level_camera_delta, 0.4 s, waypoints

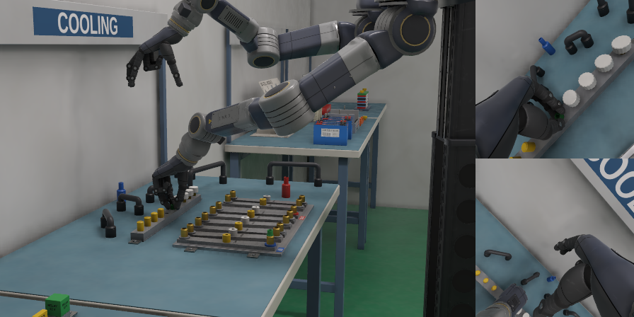R -203 90 1576, 0 100 0, -100 0 4, 96, tips 15 -12 123, 23 106 124, 6 106 125, -10 40 66, -21 39 60. L -167 404 1602, -1 100 0, 86 0 -51, 5, tips 15 -35 125, 24 -53 126, 7 -56 126, -10 -40 66, -21 -39 60. Base. Camera 440, 0 18 98, 100 0 0

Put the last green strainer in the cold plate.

R500500500t500500500i500500500m500500500r500500500l500500500 L501488500500501500495t501492497i499501498m499502498r500500495l500500496 B500500500
